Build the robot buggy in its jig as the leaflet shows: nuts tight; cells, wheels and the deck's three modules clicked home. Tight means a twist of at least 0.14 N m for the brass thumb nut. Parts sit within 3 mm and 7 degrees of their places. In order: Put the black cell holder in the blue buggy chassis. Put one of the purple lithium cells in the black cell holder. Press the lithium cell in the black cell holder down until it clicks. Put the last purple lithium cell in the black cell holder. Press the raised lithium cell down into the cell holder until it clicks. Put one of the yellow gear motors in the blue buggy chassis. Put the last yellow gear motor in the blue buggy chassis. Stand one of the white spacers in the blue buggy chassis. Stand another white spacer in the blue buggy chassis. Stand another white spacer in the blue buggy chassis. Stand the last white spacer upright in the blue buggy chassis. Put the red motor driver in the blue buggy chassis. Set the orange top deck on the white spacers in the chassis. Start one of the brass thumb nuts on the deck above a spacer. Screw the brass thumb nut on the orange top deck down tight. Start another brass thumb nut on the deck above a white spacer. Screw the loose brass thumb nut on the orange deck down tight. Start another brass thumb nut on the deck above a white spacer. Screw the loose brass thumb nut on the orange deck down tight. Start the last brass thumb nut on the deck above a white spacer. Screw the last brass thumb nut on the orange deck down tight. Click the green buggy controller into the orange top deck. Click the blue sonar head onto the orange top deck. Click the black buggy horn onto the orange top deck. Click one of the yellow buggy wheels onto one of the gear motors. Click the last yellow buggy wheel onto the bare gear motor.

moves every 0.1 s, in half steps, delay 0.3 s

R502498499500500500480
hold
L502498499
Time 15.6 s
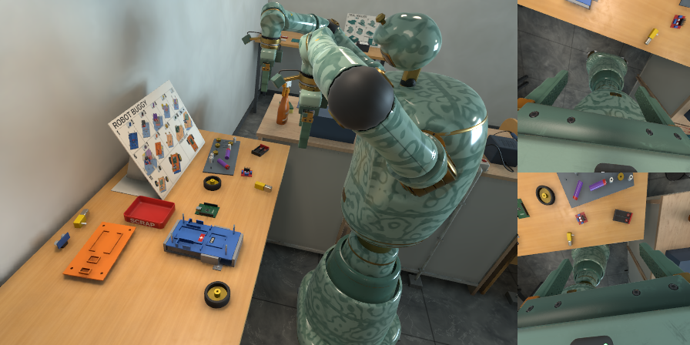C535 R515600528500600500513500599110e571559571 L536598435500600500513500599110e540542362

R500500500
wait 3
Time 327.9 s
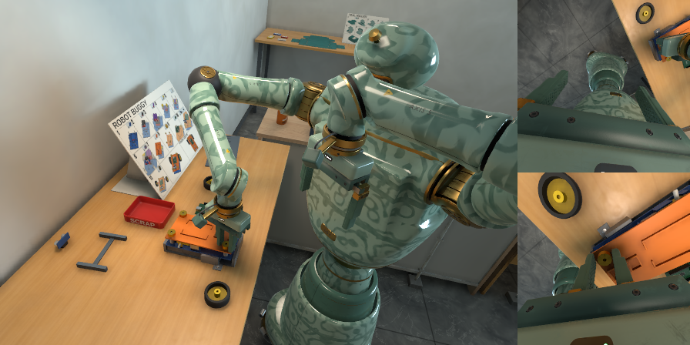C535 R492665396500600500405500532028e471576457 L538598365500600500446500584110e588542311

hold
R500500500500550500486
R501500502500598500500
R501500502500622500500
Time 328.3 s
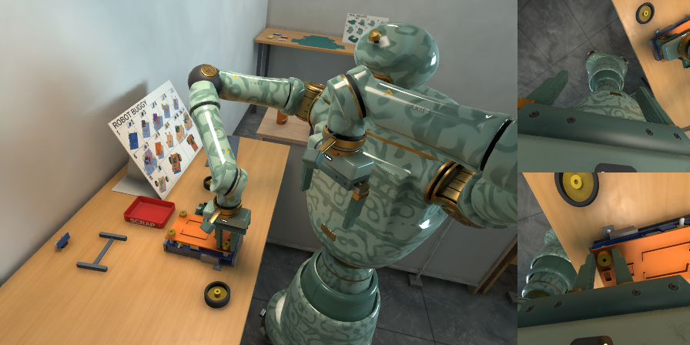C535 R492665396500600500404500529028e471575456 L538598365500600500446500584110e588542311

R503500501500622500500
R502500499500622500500
R502500499499622498492
R502500499499624498500
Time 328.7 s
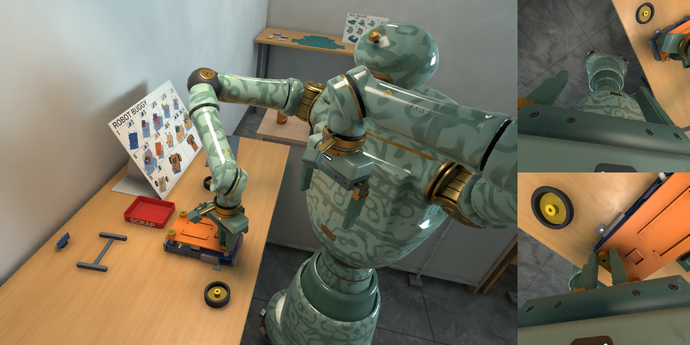C535 R492665396500600500459500591020e470579458 L538598365500600500446500584110e588542311

R502500499499622498500
R502500499498622501500
R501500497498622501500
R501500497498622501500
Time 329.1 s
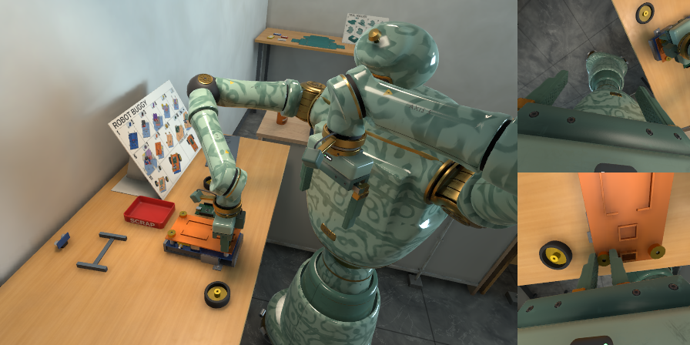C535 R492665396500600501536499593019e469584460 L538598365500600500446500584110e588542311

R501500497497622499500
R500500496497622499500
R498500496498624501500
R498500496498624501500
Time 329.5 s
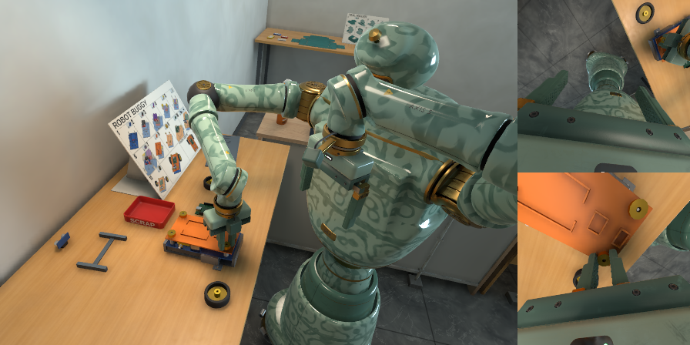C535 R492665396500600501595500532019e469590462 L538598365500600500446500584110e588542311

R498500496498624501500
R498500496498622501500
R497500497498624501500
R497500497498622501500
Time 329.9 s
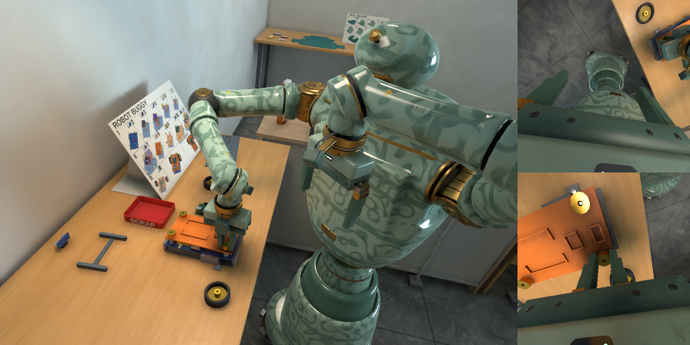C535 R492665396500600500585500447019e469596464 L538598365500600500446500584110e588542311

R497500497500624500500
R497500497500622500500
R496500500498624501500
R496500500499622503500
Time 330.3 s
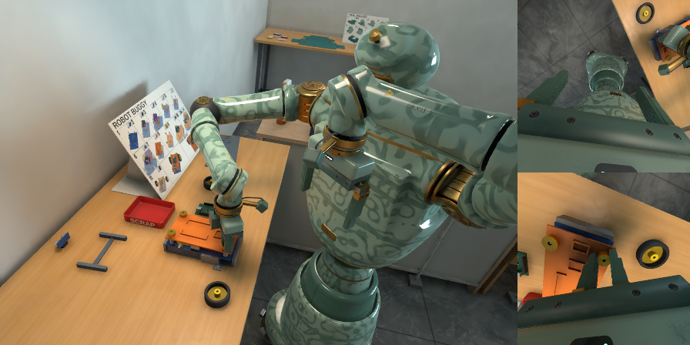C535 R492665396500600500513500401019e470603465 L538598365500600500446500584110e588542311

R496500500501622502500
R496500500500624500500
R496500500500624500500
R498500501498622501500
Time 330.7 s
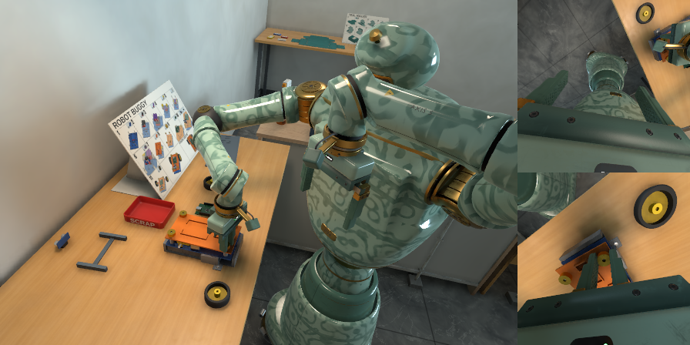C535 R492665396500600500424500436019e472610466 L538598365500600500446500584110e588542311

R498500501498614501500
R498500501500576500500
hold
hold
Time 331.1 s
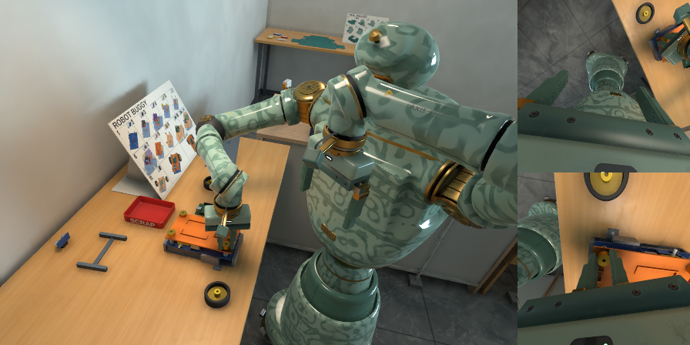C535 R492665396500600500400500505019e474618466 L538598365500600500446500584110e588542311

hold
R500500500500450500510
R500500500500402500508
R498500501500378500500
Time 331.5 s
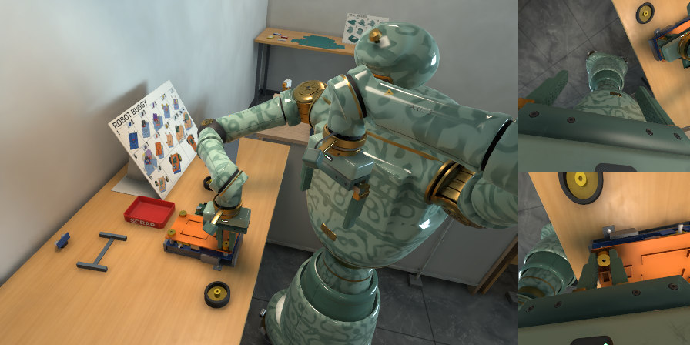C535 R492665396500600500402500518019e475619466 L538598365500600500446500584110e588542311

R498500501501374502500
R498500501501376502500
R498500501501374502500
R500498500500376500500
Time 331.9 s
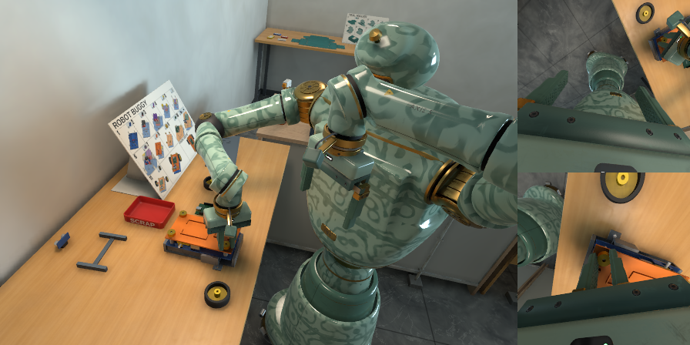C535 R492665396500600500416500445019e472612466 L538598365500600500446500584110e588542311

R503498501500376500500
R501498502500376500500
R500498500500378500500
R500498500500378500500
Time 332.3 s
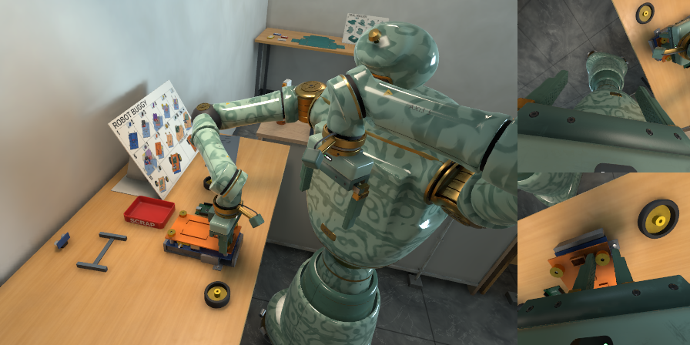C535 R492666396500600500502500400027e470604465 L538598365500600500446500584110e588542311

R502498499500378500500
R502498499500376500500
R500498500500378500500
R501500502500378500500
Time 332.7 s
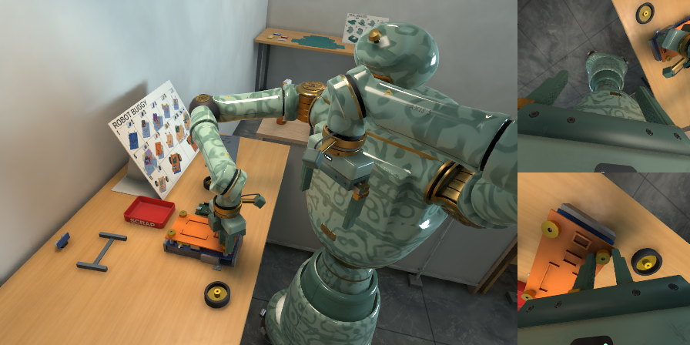C535 R492666396500600500572500430027e469597464 L538598365500600500446500584110e588542311

R501500502500378500500
R501498502500378500500
R500498500500378500500
R502498499500376500500
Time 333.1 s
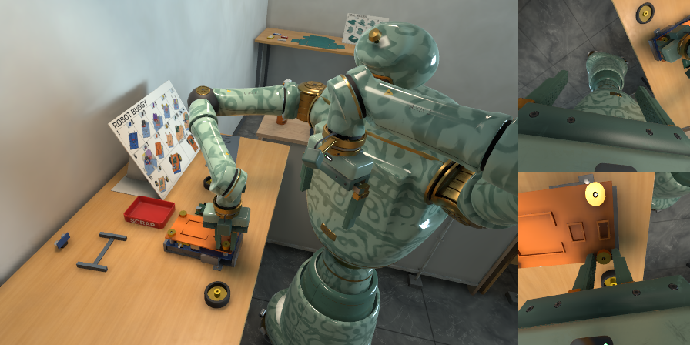C535 R492666396500600500598500522027e469591462 L538598365500600500446500584110e588542311

R502498499500378500500
R502498499500378500500
R500500500500376500500
R500500500500378500500
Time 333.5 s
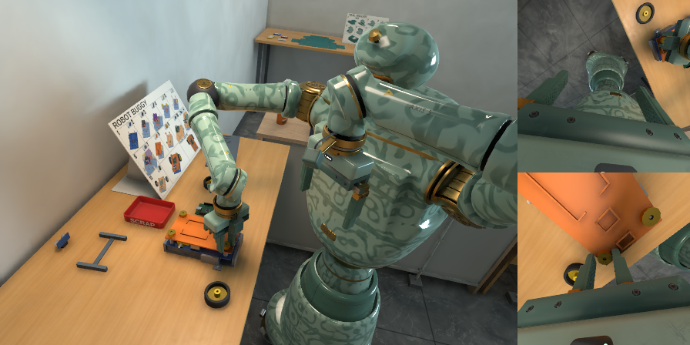C535 R492665396500600500545500590027e469585460 L538598365500600500446500584110e588542311

R501498502500378500500
R501498502500378500500
R503500501500378500500
R502498499500376500500
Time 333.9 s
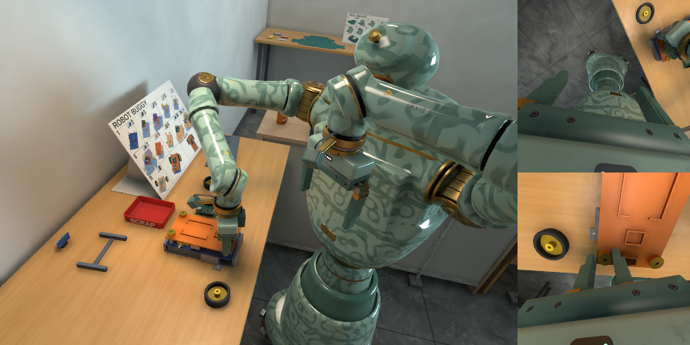C535 R492665396500600500469500595027e470580458 L538598365500600500446500584110e588542311

R502498499501386502500
R500498500501426502500
R500500500500472500500
hold
